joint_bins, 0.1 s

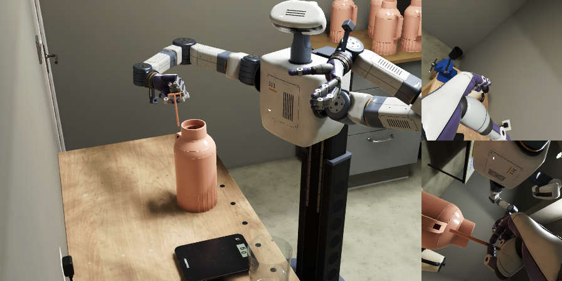R joints 101 78 -98 110 -2 66 16, 441 -185 339, 48 86 -18, -85 50 13, 0, tips 17 36 106, 19 54 108, 7 43 67, -10 40 60, -21 37 55. L joints 29 101 33 142 -109 92 -16, 387 344 546, 96 -28 -7, -26 -94 22, 96, tips 15 12 123, 21 -106 124, 4 -106 125, -13 -107 122, -28 -104 102. Torso joints 731. Base. Camera 1320 1240 1056, -52 -72 -46, -80 59 -3

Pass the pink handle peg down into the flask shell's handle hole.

127 124 129 126 127 130 125 0 128 128 128 128 128 128 128 128 128 128 128 128 128 128 128 128 128 128 128 128 128 128 255 128 128 128 128 128 128 128 128 128 128 128 128 128 128 128 128 128 128 128
